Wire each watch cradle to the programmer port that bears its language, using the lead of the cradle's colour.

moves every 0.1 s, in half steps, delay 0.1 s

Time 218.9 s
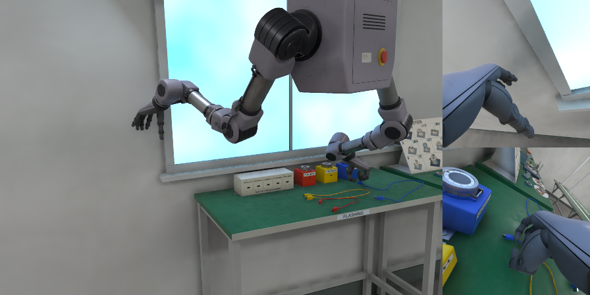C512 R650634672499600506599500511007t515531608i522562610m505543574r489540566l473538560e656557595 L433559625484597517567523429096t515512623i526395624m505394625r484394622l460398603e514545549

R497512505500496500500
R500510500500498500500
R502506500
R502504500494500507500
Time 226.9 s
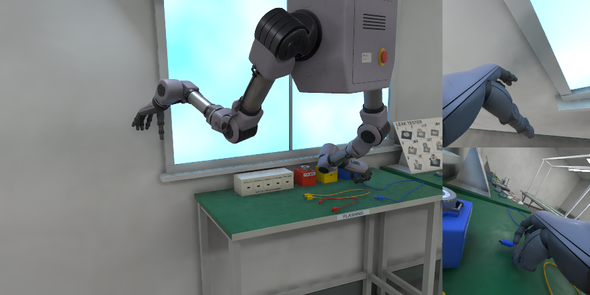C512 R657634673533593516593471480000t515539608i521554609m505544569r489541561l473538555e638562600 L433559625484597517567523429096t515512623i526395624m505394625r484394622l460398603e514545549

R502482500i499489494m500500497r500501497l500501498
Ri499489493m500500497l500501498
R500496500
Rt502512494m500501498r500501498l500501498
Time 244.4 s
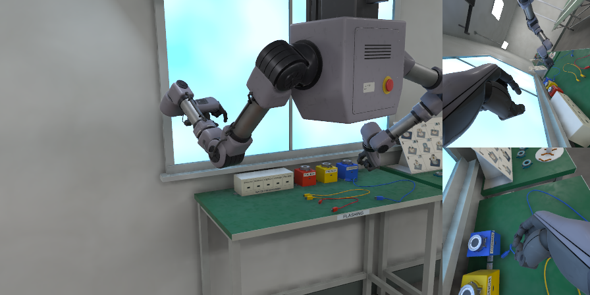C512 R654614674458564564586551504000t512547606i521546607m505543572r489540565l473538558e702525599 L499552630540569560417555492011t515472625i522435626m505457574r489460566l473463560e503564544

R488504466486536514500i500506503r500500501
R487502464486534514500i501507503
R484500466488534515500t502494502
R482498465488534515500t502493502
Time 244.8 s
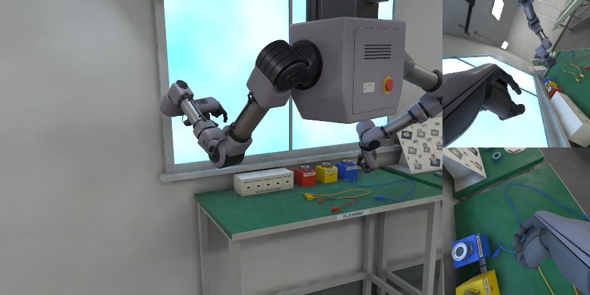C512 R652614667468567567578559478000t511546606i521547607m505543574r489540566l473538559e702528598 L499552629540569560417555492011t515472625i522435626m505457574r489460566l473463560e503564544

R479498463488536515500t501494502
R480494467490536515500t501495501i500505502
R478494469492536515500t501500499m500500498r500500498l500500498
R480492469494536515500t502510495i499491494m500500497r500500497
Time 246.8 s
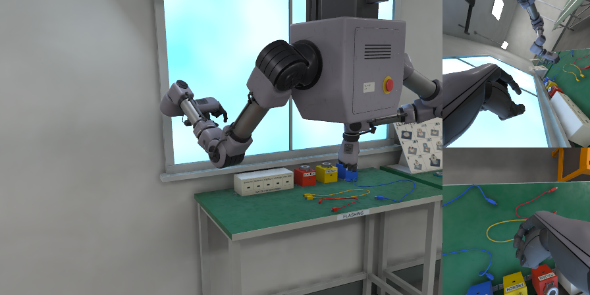C512 R636609647526572565464569438000t511549603i521545605m505544566r488542558l473539553e698538596 L499552630540569560417555492011t515472625i522435626m505457574r489460566l473463560e503564544

R486502500500536514500t500493504i500507503m500500506r500498506l500499504
R488504502500536514500t501498501i500501500m500500503r500499503l500499502
R488506502500538516500t502510495i499491494m500501500r500501500
R488504502500538516500t505519489i499483487m500500497r500501498l500500498
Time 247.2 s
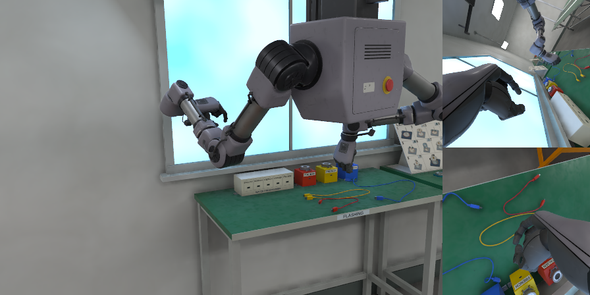C512 R634610647535575557442565450000t512541607i521552609m505543571r489540563l473538557e697541595 L499552630540569560417555492011t515472625i522435626m505457574r489460566l473463560e503564544

R487504504498538516500t506521486i499481484m500500497r500500497
R485506504498536518500t505513491i499487490m500500497r500500497l500500498
R485506506498536518500t501488507i501511508m500500497l500501498
R487506506498536518500t500487507m500500499l500501499
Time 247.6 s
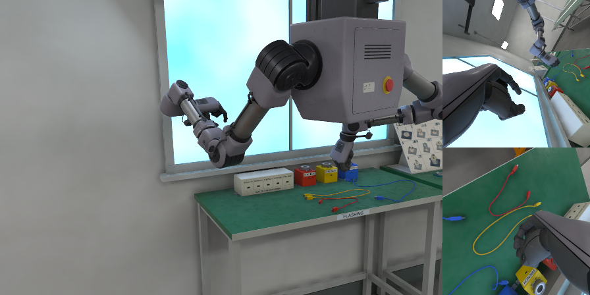C512 R631611647539580545423556468000t512553601i520541601m505544567r488541560l473538554e697540596 L499552629540569560417555492011t515472625i522435626m505457574r489460566l473463560e503564544

R487506508498536518500m500500503r500500503l500500502
R485506508498534518500m500500505r500499504l500499504
R485506510496536518500t501498501i500501500l500499503
R487506510496534518500t502510495i499490493m500500501r500500501l500500501
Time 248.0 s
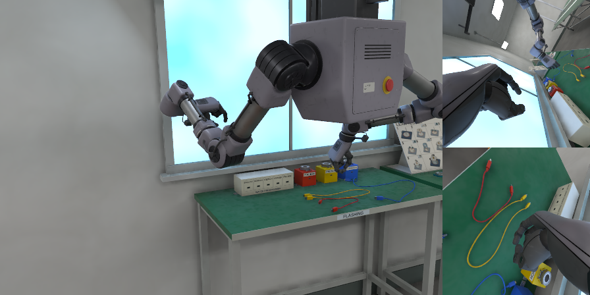C512 R628612648539586533412545488000t512541607i521553610m505544570r489540562l473538557e697539597 L499552630540569560417555492011t515472625i522435626m505457574r489460566l473463560e503564544

R486506512496536518500t505519488i499482486m500500498r500501498l500501498
R488506513496534518500t506521485i499481483m500500497r500500497l500500498
R486506514495534520500t504513491i499488490m500500497r500500497l500500498
R488504517495534520500t501488507i501511508m500500497r500501497l500500498
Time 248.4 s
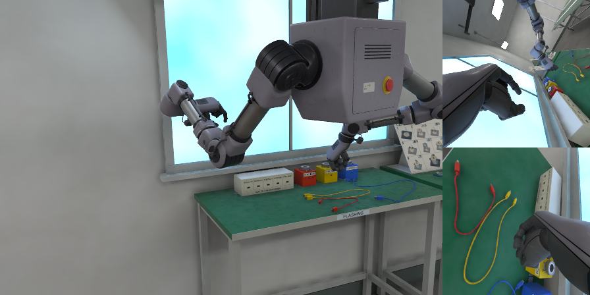C512 R625614650535591520406533510000t512553600i520540600m505544568r489541561l473538555e697539597 L499552629540569560417555492011t515472625i522435626m505457574r489460566l473463560e503564544

R487504519493534521500t500487508m500500499r500501500l500501499
R488504517493534521500m500500503r500500503l500500502
R489504519493534521500t501492504m500500505r500499505l500499504
R489502519493534521500t501498501i500501500m500500503r500499503l500499503
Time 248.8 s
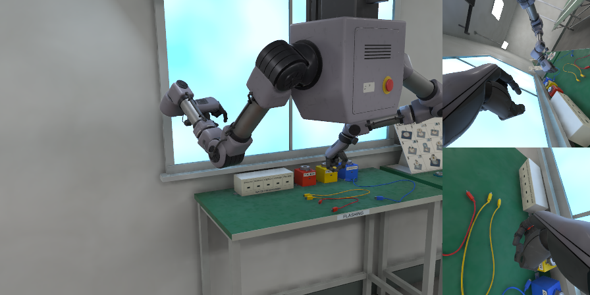C512 R623615654525597508408521533000t511543607i521552610m505544569r489541561l473538555e697538599 L499552630540569560417555492011t515472625i522435626m505457574r489460566l473463560e503564544

R491502521493532521500t502510494i499491493r500500501l500500501
R491500523493532521500t505519488i499483486m500500497r500501498l500500498
R491500521493530521500t506521485i499481483r500500497
R494500517493526519500t504513492i499487491m500500497r500500497l500500498
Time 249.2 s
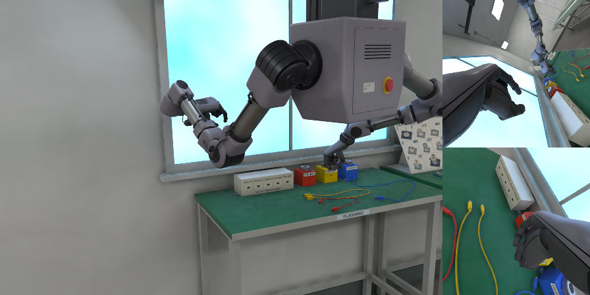C512 R620615658510599499416509553000t511549603i521546605m505544569r489541562l473538556e697537599 L499552629540569560417555492011t515472625i522435626m505457574r489460566l473463560e503564544

R496502512496516512500t501488507i501510508m500500497r500500497l500500498
Rt500487508i501513510m500500499r500501499l500501499
R498500500m500500503r500500502l500500501
Rt501491504i501508504m500500505r500499504l500500503
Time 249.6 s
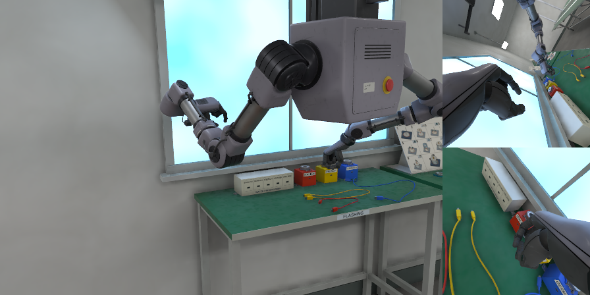C512 R619615659503600496421505561000t511547605i521547607m505544567r488541559l473538554e697537599 L499552629540569560417555492011t515472625i522435626m505457574r489460566l473463560e503564544

Rt501497501i500502500
Rt502506497i500494496m500500501r500500501l500500501
R500500502497504504500t504516491i499485489m500500498r500501499l500500499
R499500506497506506500t506522485i499480484m500500497r500500497l500500498
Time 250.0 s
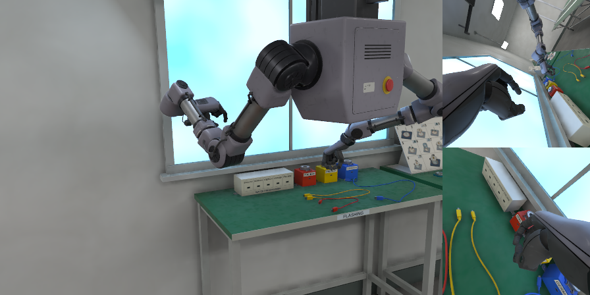C512 R619615659503600496421505561000t512543606i521550608m505544571r489541563l473538557e697537599 L499552629540569560417555492011t515472625i522435626m505457574r489460566l473463560e503564544

R499500504499506504500t504515490i499486489m500500497r500500497l500500498
R498500502t502495503i501505503m500500497r500500497l500500498
Rt501487507i501513509r500501498l500501498
Rt500488506m500500502r500500502l500500501
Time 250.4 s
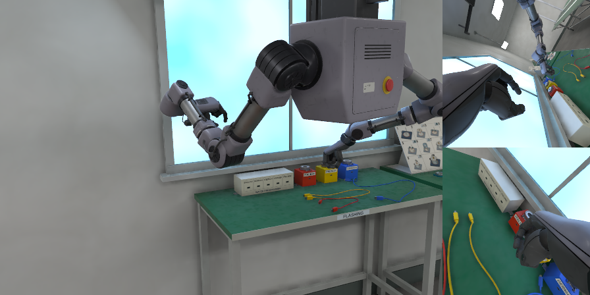C512 R619615660500600495423503563000t511550603i521544604m505544567r488541559l473538554e697537599 L499552629540569560417555492011t515472625i522435626m505457574r489460566l473463560e503564544

Rm500500504r500499504l500500503
Rt500494503i500505502m500500505r500499505l500499504
Rt501500500i500499499m500500502r500500502l500500502
R504494503501498496500t502499500i500501499m500500501r500500501l500500501
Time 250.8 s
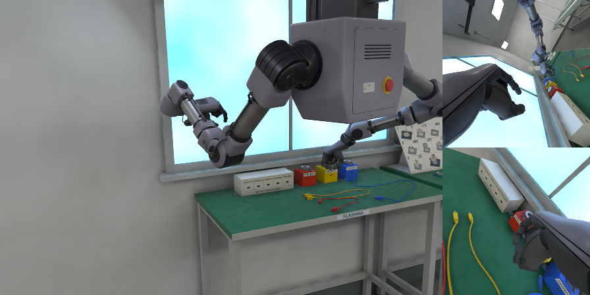C512 R619615660500600495423503563000t511541607i521553609m505544571r489540563l473538557e697537599 L499552629540569560417555492011t515472625i522435626m505457574r489460566l473463560e503564544

R507484505499498490500t502494501i501506501m500500502r500500502l500500501
R513472510500498482500t502490501i501510501m500500503r500500503l500500502
R516464514501498474500
R524462519502504468500r500500501e492424561
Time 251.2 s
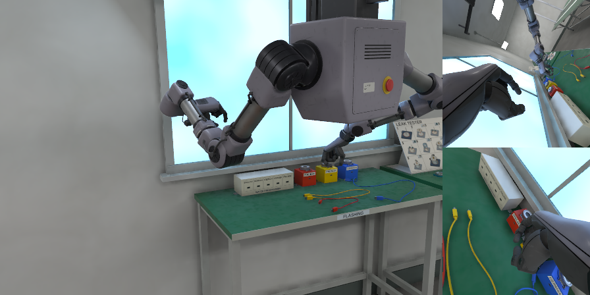C512 R621611661509599495422510562002t514534608i522559610m505544573r489540565l473538559e698531604 L499552629540569560417555492011t515472625i522435626m505457574r489460566l473463560e503564544

R527462522502510468500t501498500i500501500e489432555
R531468524504518470500e490476527
R533474525505526476500t501500501e495536489
R530484520504532484500t501501501i500499500
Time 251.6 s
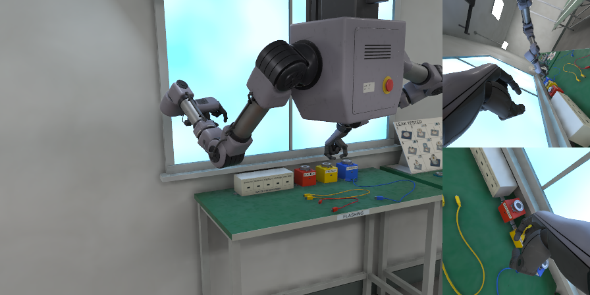C512 R628604666530595496432525570007t515531608i522562610m505544574r489540566l473538559e696520613 L499552630540569560417555492011t515472625i522435626m505457574r489460566l473463560e503564544

R528490518505534491500
R528496518506538497500
R526500518508538503500
R526504516507538505500e504460517
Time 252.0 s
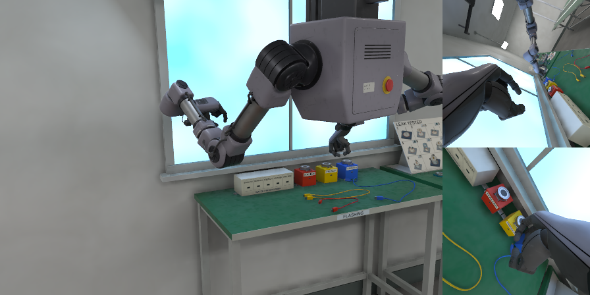C512 R633602670533594491454524585005t515532609i522561610m505544574r489540566l473538559e695529609 L499552629540569560417555492011t515472625i522435626m505457574r489460566l473463560e503564544

R522506513505536507500e502466516
R520508513505538509500e501480508
R519510513505536511500e503504496
R521514511505536511500
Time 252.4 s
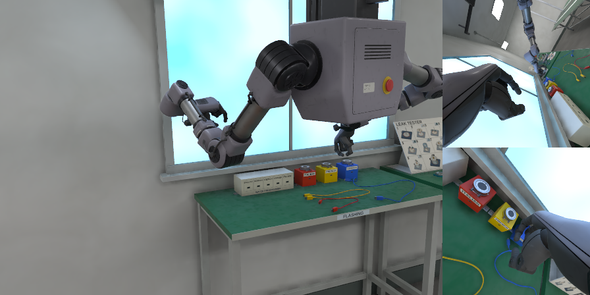C512 R638603673524596487477519595005t515532609i522561610m505544574r489540566l473538559e696523612 L499552630540569560417555492011t515472625i522435626m505457574r489460566l473463560e503564544

R519514511505538511500
R519516511505538511500
R519518511503536510500
R519518511503536508500
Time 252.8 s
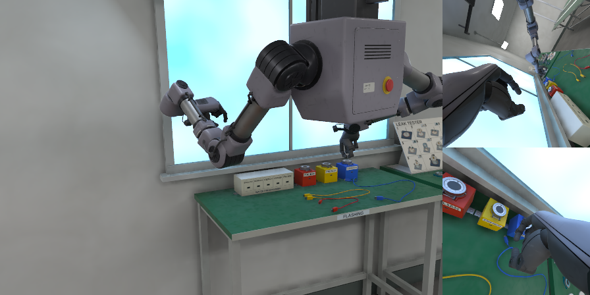C512 R641607675513598485502515599005t515532609i522561610m505544574r489540566l473538559e696530608 L499552629540569560417555492011t515472625i522435626m505457574r489460566l473463560e503564544

R519520511503538508500
R517522508503538510500
R519522509503536508500
R519524511503536508500
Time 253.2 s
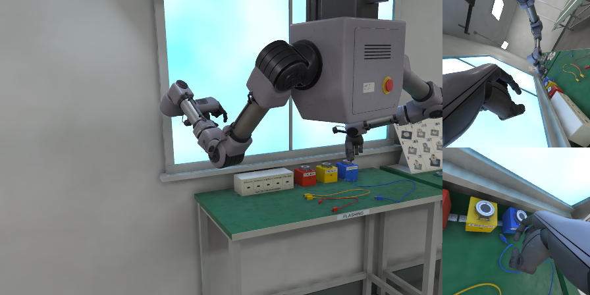C512 R644611677501599484527515595005t515532609i522561610m505544574r489540566l473538559e694540603 L499552629540569560417555492011t515472625i522435626m505457574r489460566l473463560e503564544

R517526510503538508500
R517528508501538506500
R519530509501538506500
R517530508501538506500
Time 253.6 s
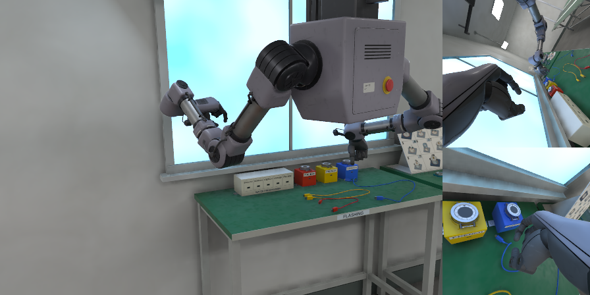C512 R648617679492599486551516584005t515532609i522561610m505544574r489540566l473538559e690549600 L499552629540569560417555492011t515472625i522435626m505457574r489460566l473463560e503564544

R517532510501538506500
R515534510499538504500
R515534508497538504500
R513534506497534504500
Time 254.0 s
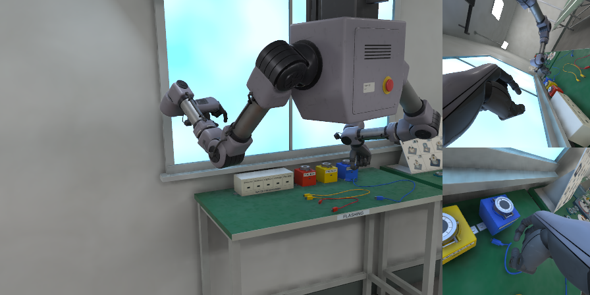C512 R651623681484598489571519567005t515532609i522561610m505544574r489540566l473538559e683557598 L499552629540569560417555492011t515472625i522435626m505457574r489460566l473463560e503564544

R513532506498532502500
R509524505498524502500
R505514505500516502500
R504506503500506500500
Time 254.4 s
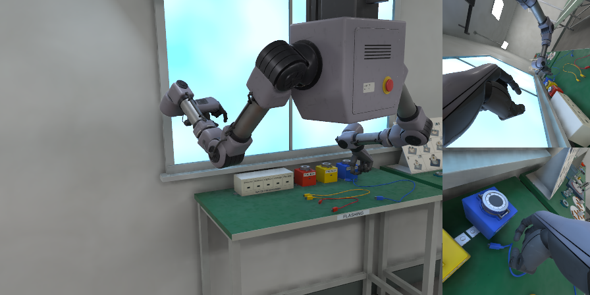C512 R653629683480598491583522551005t515532609i522561610m505544574r489540566l473538559e676563599 L499552629540569560417555492011t515472625i522435626m505457574r489460566l473463560e503564544

hold
hold
hold
hold
R496502499505500495500
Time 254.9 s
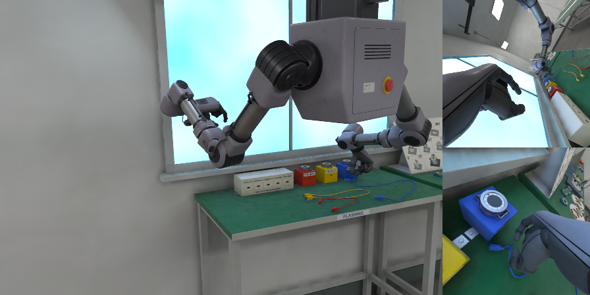C512 R653630683480598492584521550005t515532609i522561610m505544574r489540566l473538559e675564599 L499552629540569560417555492011t515472625i522435626m505457574r489460566l473463560e503564544

R492504501510500489500
R486508502519500482500
R482508502523498477500
R480510501526498475500
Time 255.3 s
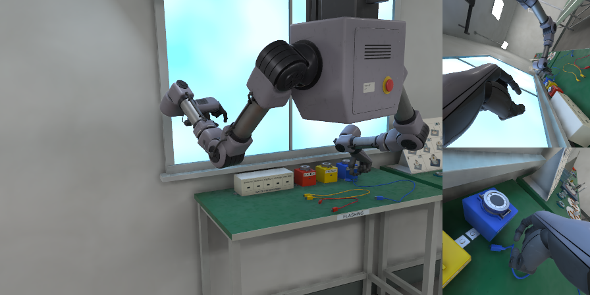C512 R652630683487599498585512551005t515532609i522561610m505544574r489540566l473538559e671568596 L499552630540569560417555492011t515472625i522435626m505457574r489460566l473463560e503564544

R482512502524500475500
R488518502517500482500
R491522505511500489500
R499522504
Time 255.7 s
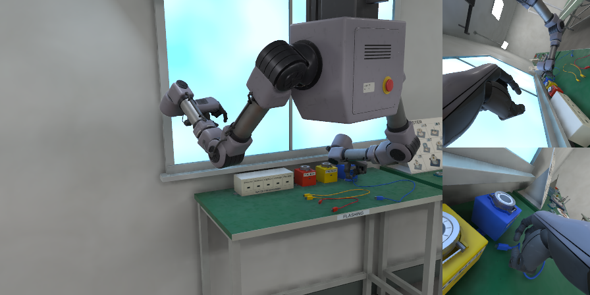C512 R649633684503599513585491552005t515532609i522561610m505544574r489540566l473538559e660576590 L499552629540569560417555492011t515472625i522435626m505457574r489460566l473463560e503564544

R500520502
R502512502
R500506502
hold
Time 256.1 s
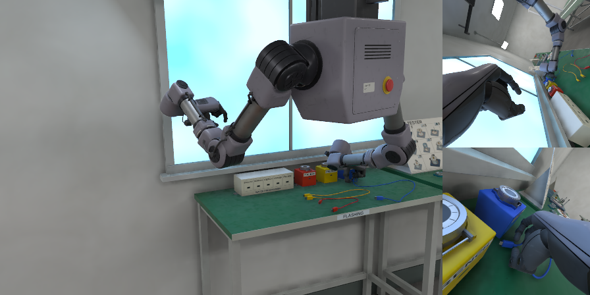C512 R649637685505599516585488552005t515532609i522561610m505544574r489540566l473538559e657578590 L499552629540569560417555492011t515472625i522435626m505457574r489460566l473463560e503564544

R500502500
hold
hold
hold
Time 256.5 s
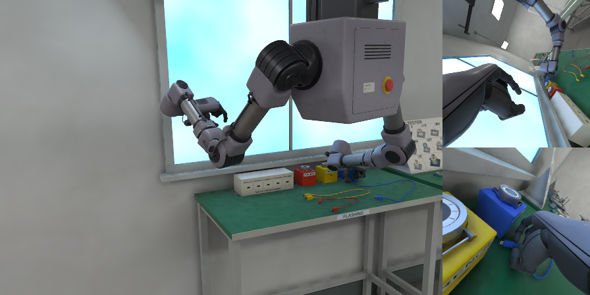C512 R649637685505599516585488552005t515532609i522561610m505544574r489540566l473538559e657578590 L499552629540569560417555492011t515472625i522435626m505457574r489460566l473463560e503564544

Rt500501500i500498500
Rt500504500i500495500
Ri500495500
R500502500t500504500i500495500
Rt500504500i500495500
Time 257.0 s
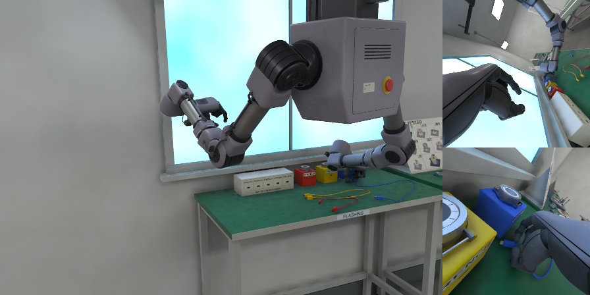C512 R649637685505599516585488552000t515535609i522557610m505544574r489540566l473538559e657578590 L499552629540569560417555492011t515472625i522435626m505457574r489460566l473463560e503564544

Ri500495500
Rt500504499i500500499
Rt501509495i499491494m500500499r500500499l500500499
Rt503518489i499483487m500500497r500500497l500500497
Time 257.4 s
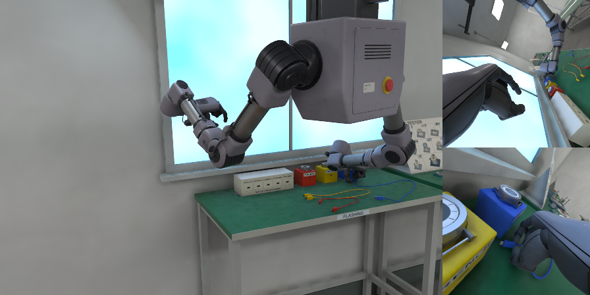C512 R649637685505599516585487552000t515537609i521554610m505544574r489540566l473538559e657578590 L499552630540569560417555492011t515472625i522435626m505457574r489460566l473463560e503564544

Rt505523484i498477482
Rt505519488i499480486m500500497r500500497
Rt505515491i499484489m500500497r500500497l500500498
Rt505511495i499488493m500500497l500500498
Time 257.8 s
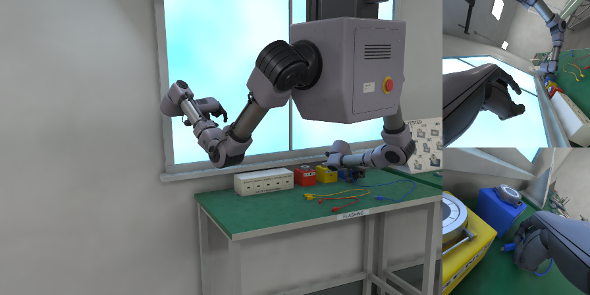C512 R649637685505599516585488552000t512541607i521551609m505544571r489540563l473538557e656578590 L499552630540569560417555492011t515472625i522435626m505457574r489460566l473463560e503564544

Rt505509496i499490494m500500497r500500497l500500498
Rt505511495i499489493m500500497l500501498
Rt506513493i499487491m500500497r500501497l500501498
Ri499486490m500500497l500501498
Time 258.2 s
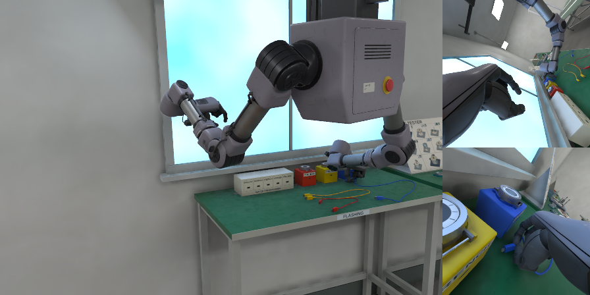C512 R649637685505599516585488552000t512541607i521551609m505544567r489540559l473538554e657578590 L499552630540569560417555492011t515472625i522435626m505457574r489460566l473463560e503564544

Rt506514493m500501498l500501498
R500498498t506515492i499485489r500501499
R501494496r500501500
R503486492t506516491i499484488l500500501
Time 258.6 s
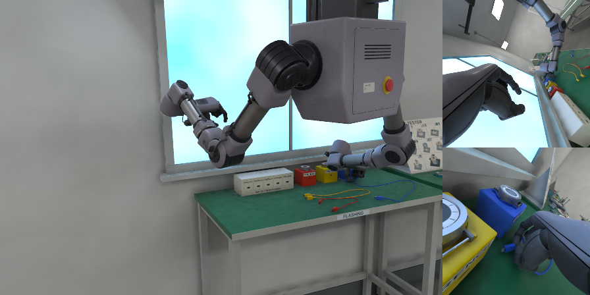C512 R649637685505599516585488552000t512541607i521551609m505545564r488542557l472540552e657578590 L499552630540569560417555492011t515472625i522435626m505457574r489460566l473463560e503564544

R505480491t506514492i499485489r500501499l500501500
R506476485t505510495i499489493m500500499
R507474479l500500499
R507478481
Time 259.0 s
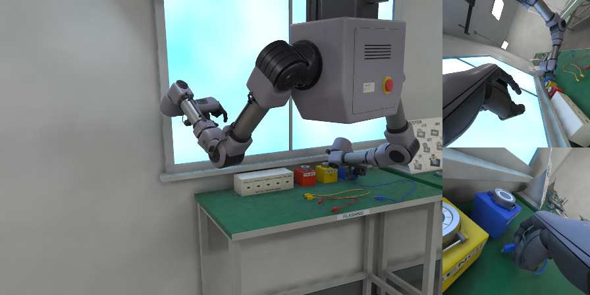C512 R650633683505599516585488552000t512541608i521550610m505545564r488543556l472541552e660577588 L499552630540569560417555492011t515472625i522435626m505457574r489460566l473463560e503564544

R506484487t504507497i499492495
R503492494t504504498i500495497m500500502r500499502l500499501
Rm500499503r500499503l500499503
Rm500499504r500499504
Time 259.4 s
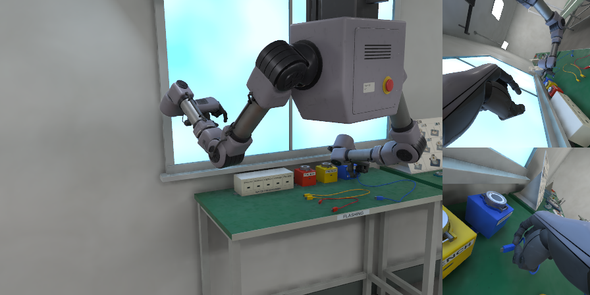C512 R651630680505599516585488552000t512540608i521551610m505545563r488543557l472540551e665575586 L499552629540569560417555492011t515472625i522435626m505457574r489460566l473463560e503564544

hold
Rm500500502r500499502l500499502
Rm500500502
R498500498 B500499500
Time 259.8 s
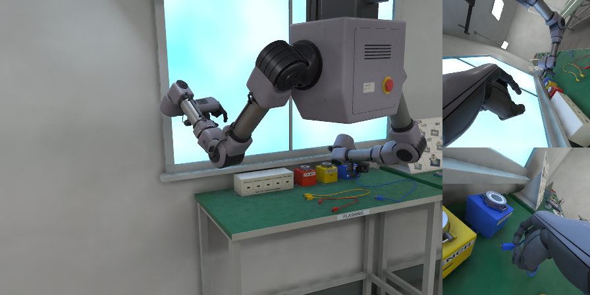C512 R651630680505599516585488552000t513539609i521551610m505544567r488542560l473539554e665575586 L499552629540569560417555492011t515472625i522435626m505457574r489460566l473463560e503564544

R495500493 B501497500
R491500489 B502494500
R490500487 B502491500
R488500482 B503489501
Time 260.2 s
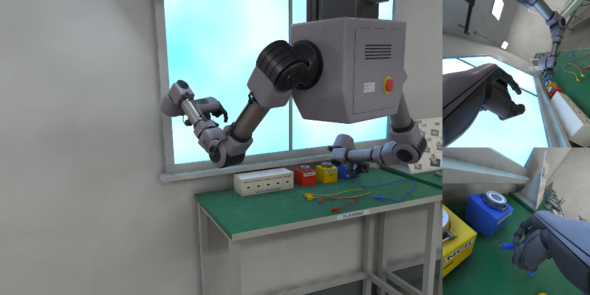C512 R651630680505599516585487552000t513539609i521551610m505544569r489541561l473538555e665576586 L500552630540569560417555492011t515472625i522435626m505457574r489460566l473463560e504564545

R487500478 B503487501
R485500478 B503486500
R481500477 B504485500
R483500476 B504485501
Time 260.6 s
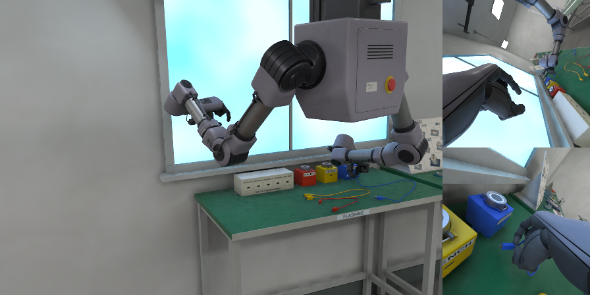C512 R651630680505599516585487552000t513539609i521551610m505544569r489541561l473538555e667577587 L503552634540569560417555492011t515472625i522435626m505457574r489460566l473463560e507564549

R481500475 B504485501
R481500473 B504485500
R483500475 B504485500
R485500480 B503487501
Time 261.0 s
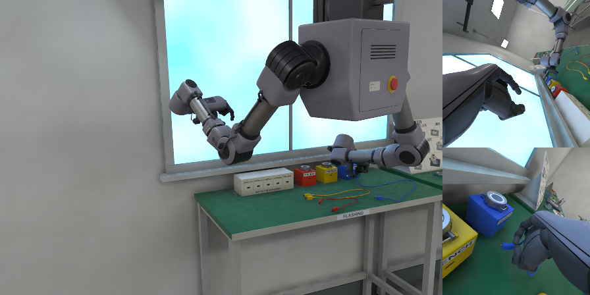C512 R651630680505599516585487552000t513539609i521551610m505544569r489541561l473538555e668579588 L506552639540569560417555492011t515472625i522435626m505457574r489460566l473463560e511564554

R486500482 B502489501
R488502482 B502491500
R492502487 B502492500
R497498495
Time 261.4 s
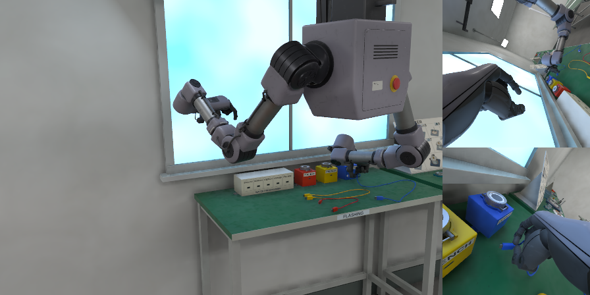C512 R651630679505599516584488552000t513539609i521551610m505544569r489541561l473538555e669581588 L509552643539569560417555492011t515472625i522435626m505457574r489460566l473463560e514564558

R496500497 B501498500
hold
hold
hold
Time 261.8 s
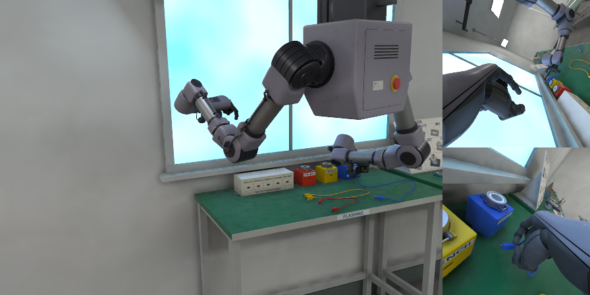C512 R651630680505599516584488552000t513539609i521551610m505544569r489541561l473538555e669581589 L510552644539569560417555492011t515472625i522435626m505457574r489460566l473463560e515564559

hold
hold
R500498500495502503500
R502496500493504507500
